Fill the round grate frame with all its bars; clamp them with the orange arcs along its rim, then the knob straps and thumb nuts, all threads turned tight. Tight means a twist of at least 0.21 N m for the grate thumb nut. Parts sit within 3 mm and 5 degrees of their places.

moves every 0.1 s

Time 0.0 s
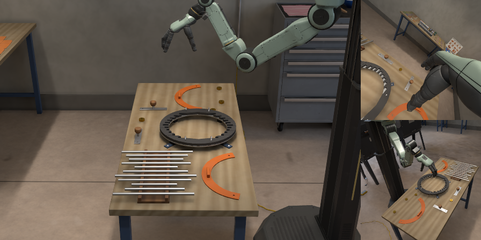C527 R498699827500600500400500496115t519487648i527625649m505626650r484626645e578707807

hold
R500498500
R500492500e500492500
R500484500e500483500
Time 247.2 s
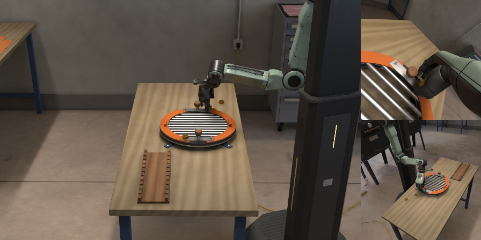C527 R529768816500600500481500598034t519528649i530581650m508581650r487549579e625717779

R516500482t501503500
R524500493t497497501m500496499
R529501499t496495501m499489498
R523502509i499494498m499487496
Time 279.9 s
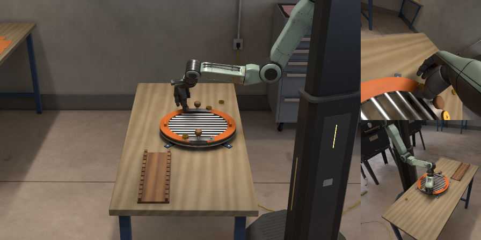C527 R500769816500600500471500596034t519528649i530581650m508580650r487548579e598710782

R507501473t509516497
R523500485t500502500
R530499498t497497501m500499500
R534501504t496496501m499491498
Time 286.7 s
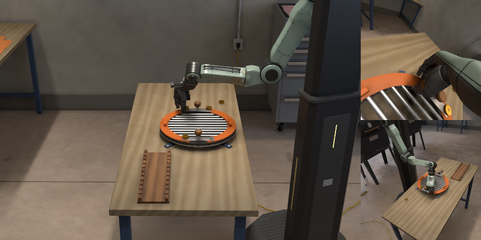C527 R501769811500600500471500596029t522534648i530581649m508583650r487548579e599710780

R528500488t501500500
R534501498t497497500
R531502504m498484496
R517503513t498498500m498479495
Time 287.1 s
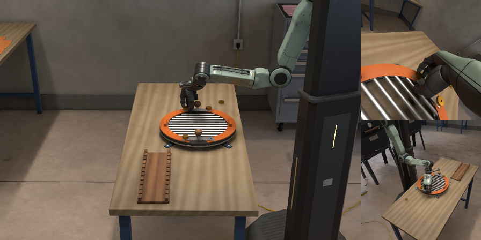C527 R510769812499600500470499595037t520532648i534594651m508582650r487548579e610714780

R499502515500500498500i495484498m499487496
R489500509500493499500i497485498m500499500
R488500502500486500500i499490498m500504501
R492500499500486500500i500493499m501505502
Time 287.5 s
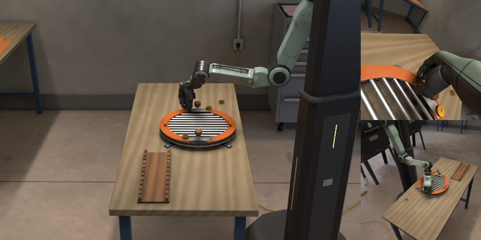C527 R506769815500600500458500591028t520531648i530578649m508579649r487548579e609714781

R496500499500490500500
R499499499500495501500
Ri500498500
Ri500499500
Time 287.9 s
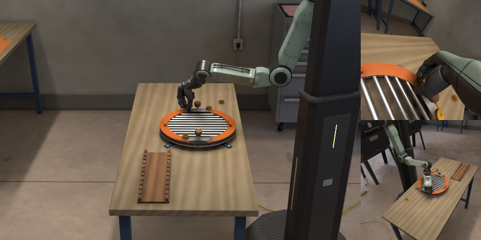C527 R506769815500600500452500588028t520531648i530577650m509580650r487548579e610714781

Ri500499500
R500500500i500500499
Ri500501500
Ri500502500
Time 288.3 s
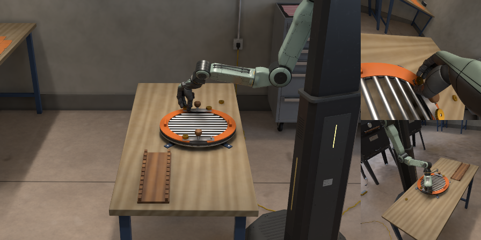C527 R506769815500600500452500588029t520531648i530578649m509580650r487548579e610714781

hold
Rt500501500i500499500m500498500
Rt500505500i500496500m500495500
R500500500499499499500
Rt500504500i500496500m500495500
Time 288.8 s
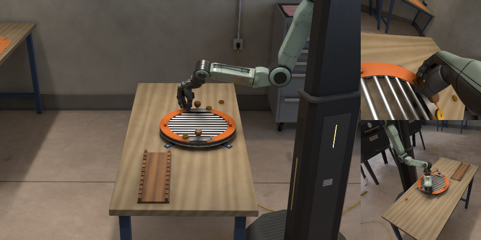C527 R506769815500600500452501588023t520535649i531576650m509577650r487548579e610714782

R500500500500500500500t500504499i500498500m499497499
Rt501515496i499494498m499493497r500500498
Rt502525491i498489496m499489494r500500496
Rm499489495
